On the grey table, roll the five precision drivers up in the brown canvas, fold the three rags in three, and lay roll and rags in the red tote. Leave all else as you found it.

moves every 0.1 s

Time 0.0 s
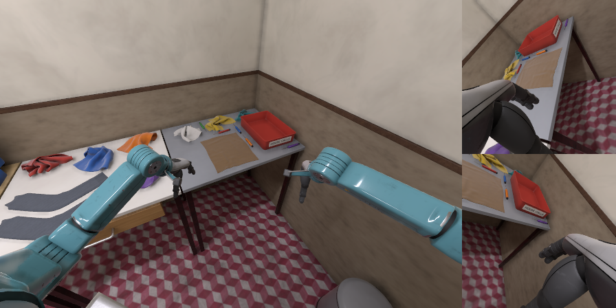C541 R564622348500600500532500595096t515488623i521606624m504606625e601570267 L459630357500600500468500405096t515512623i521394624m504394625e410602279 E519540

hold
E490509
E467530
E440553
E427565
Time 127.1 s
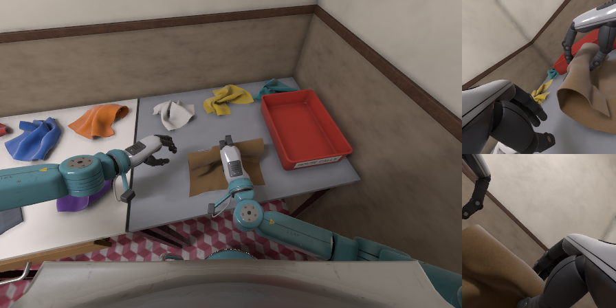C558 R498617327483554582489416553035t515510624i521561626m504560626e578609249 L454620323527591533451542424022t515472625i521435625m504435626e374556253 E500557

R501497491507500502500
R501498492506500502500
R501499494505500501500
R501500496
hold
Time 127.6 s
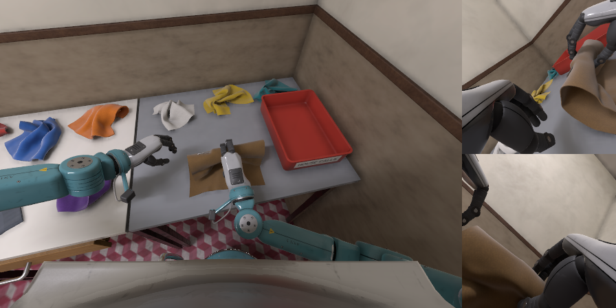C558 R498616324482547586491412546035t515510624i521561626m504560626e579610247 L454620323527591533451542424022t515472625i521435625m504435626e374556253 E500557

R500500500
hold
hold
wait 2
R500502499
R501505499
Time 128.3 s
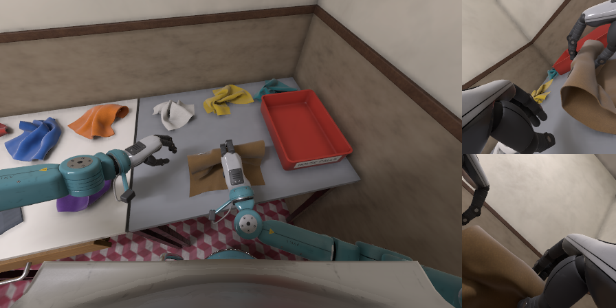C558 R498616324482547586491412546035t515510624i521561626m504560626e579610247 L454620323527591533451542424022t515472625i521435625m504435626e374556253 E500557

R501507497
R501508496
R501508493
R502507491498500499500
R502506490497500499500
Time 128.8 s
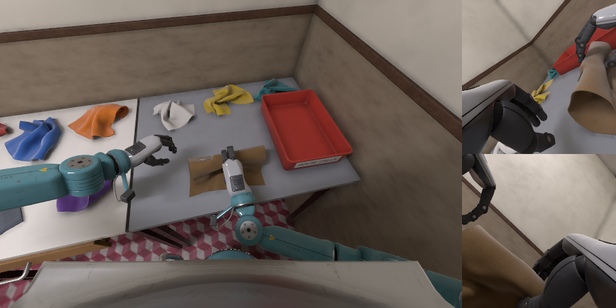C558 R499620321482548586490412547035t515510624i521561626m504560626e580610245 L454620323527591533451542424022t515472625i521435625m504435626e374556253 E500557

R502506490496500499500
R502507490495500499500
R502507491493500499500
R502507492492500499500e503500496
R501508493492500498500
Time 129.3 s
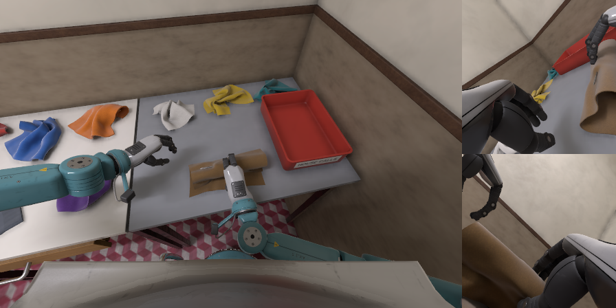C558 R500625316484558580488419557035t515510624i521561626m504560626e581610242 L454620323527591533451542424022t515472625i521435625m504435626e374556253 E500557

R501508495492500498500
R501507496492500498500
R501506497493500499500
R500505498495500499500
R500503499497500499500
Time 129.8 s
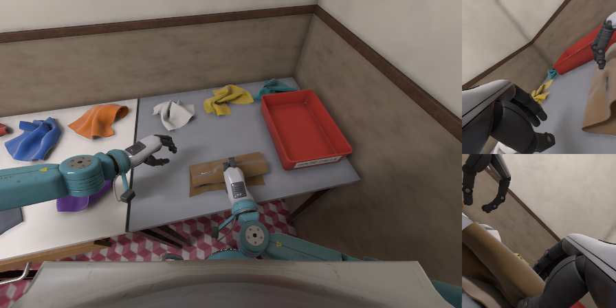C558 R501628314485568572486427566035t515510624i521561626m504560626e582611240 L454620323527591533451542424022t515472625i521435625m504435626e374556253 E500557

hold
hold
hold
R500500503
R499500505
R498500507
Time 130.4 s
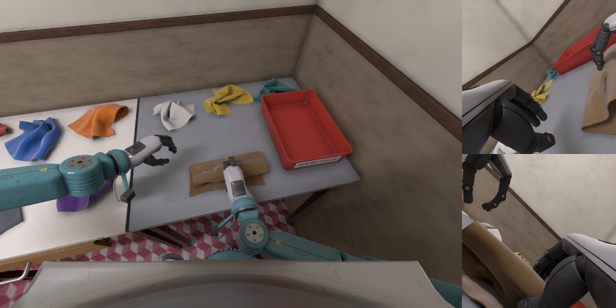C558 R501629315486568572486427567035t515510624i521561626m504560626e581611241 L454620323527591533451542424022t515472625i521435625m504435626e374556253 E500557

R498499507
R498499509
R498500510
R498500511
R498500511
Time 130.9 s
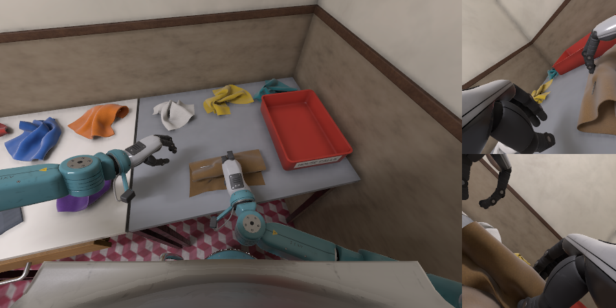C558 R500629320486568572486427567035t515510624i521561626m504560626e579611243 L454620323527591533451542423022t515472625i521435625m504435626e374556253 E500557

R498500510
R498500510
R498499510
R498500509
R498500506
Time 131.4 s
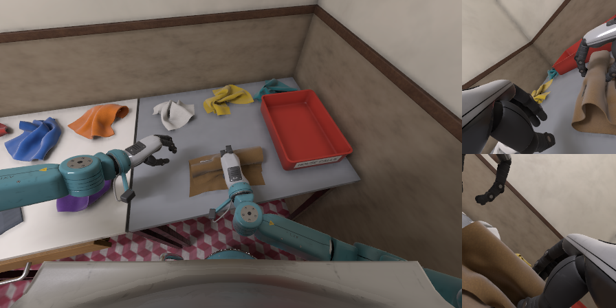C558 R498629325486568572486427567035t515510624i521561626m504560626e577610246 L454620323527591533451542424022t515472625i521435625m504435626e374556253 E500557

R499499504
R499499503
hold
R500500500
hold
R500500500
R500500504498500500500e500498506
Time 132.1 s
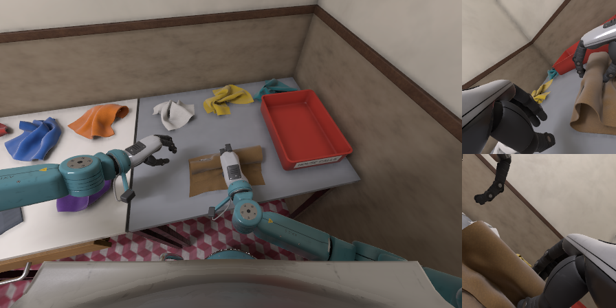C558 R498629326486568572486427567035t515510624i521561626m504560626e576610247 L454620323527591533451542424022t515472625i521435625m504435626e374556253 E500557

R499501507495500499500
R498501511492500498500
R497501513490500498500
R496501515489500498500
R497501515488500498500
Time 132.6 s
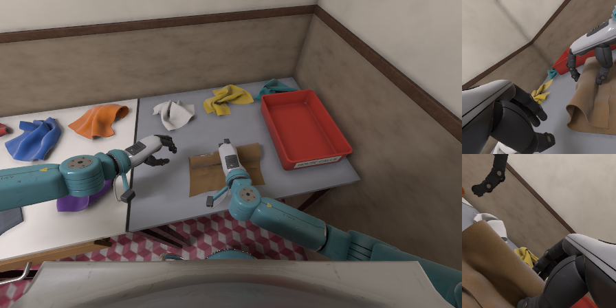C558 R497630332488578561484438577035t515510624i521561626m504560626e574609253 L454620323527591533451542423022t515472625i521435625m504435626e374556253 E500557

R497501513487500498500
R498501511487500498500
R498502509487500497500
R498502509487500497500
R498502508487500497500e492492518
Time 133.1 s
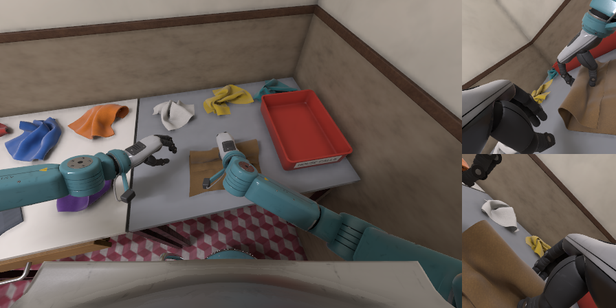C558 R496632337492591541482458589035t515510624i521561626m504560626e569606261 L454620323527591533451542424022t515472625i521435625m504435626e374556253 E500557

R499503507487500498500e493492518
R498502507487500498500
R498503507487500497500
R498502506488500497500
R499503505488500498500
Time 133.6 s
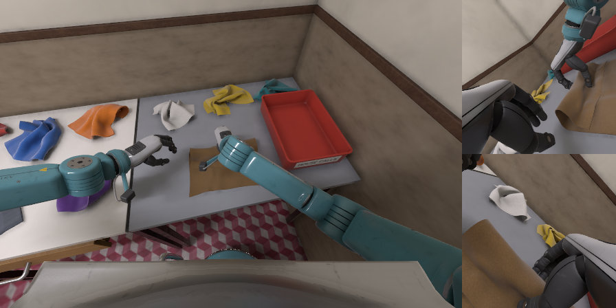C558 R495634340497598518480481596035t515511624i521561626m504560626e564602270 L454620323527591533451542423022t515472625i521435625m504435626e374556253 E500557

R499503504488500498500
R500502503489500498500
R499502502492500498500
R500501501494500499500
hold
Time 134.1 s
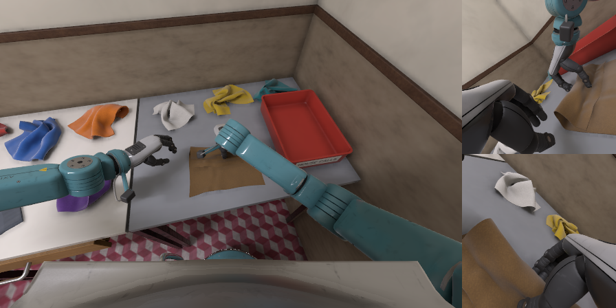C558 R495635340500600501480499598035t515511624i521561626m504560626e560599275 L454620323527591533451542423022t515472625i521435625m504435626e374556253 E500557

R500500500499500500500
hold
hold
hold
R500500499 L500500498 B502500500
R501500496 L501500496 B504501501
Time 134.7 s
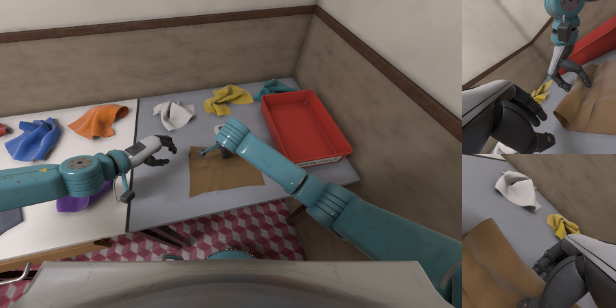C558 R495635340500600500480500598035t515511624i521561626m504560626e560599275 L454620322527591533451542424022t515472625i521435625m504435626e374556253 E500557

R503500494 L502500495 B506501502
R503500491500501500500 L502500492 B508501502
R504500489 L503500490500501500500 B511501503
R504501488499501499500 L504500489 B513501504
R504500487 L504500488500501500500e499498498 B514501504
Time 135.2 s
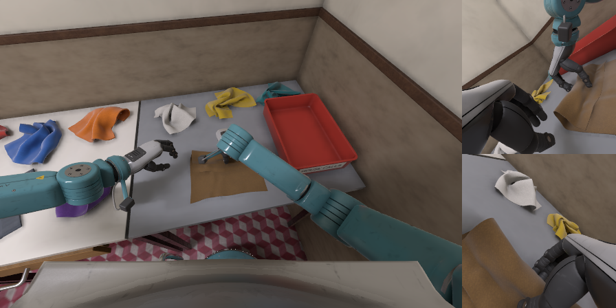C558 R497635335500600500481500598035t515511624i521561626m504560626e562601271 L456620317527591532450542424022t515472625i521435625m504435626e373556251 E500557

R504500485500501500500 L504500486e499498497 B514501504
R505500484 L504500486500501500500e499499496 B515501504
R505500485 L505500485 B515501504
R505500486 L504501487500501500500 B514501504
R505500487500501500500 L504500488 B513502504
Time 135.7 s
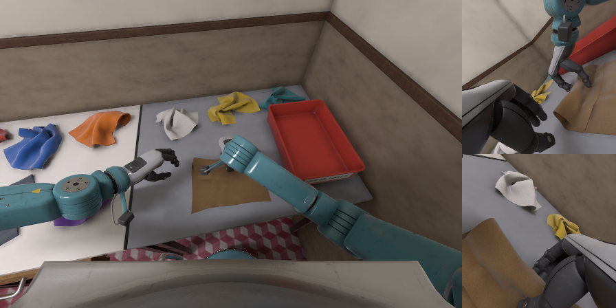C558 R499635327500600500482500598035t515511624i521561626m504560626e566604266 L458620310528591532449542425022t515472625i521435625m504435626e372556249 E500557

R504500487e506503496 L503500488500501500500 B512502504
R502500489499501500500 L502500490 B510501503
R502499492 L502500493 B508500502
R502499494 L502500494 B506500501
R501500497
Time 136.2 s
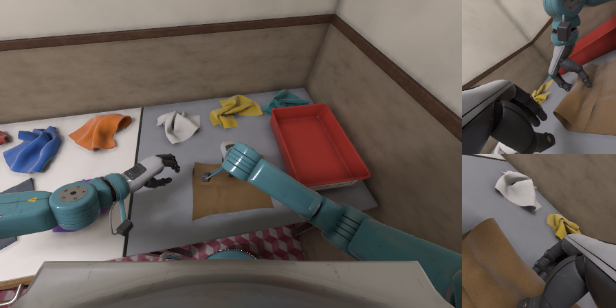C558 R500635322499600500483500599035t515511624i521561626m504560626e568605265 L459620306528591532449542425022t515472625i521435625m504435626e372556247 E500557

L500500499
R501500499
hold
hold
hold
R500499501498500500500
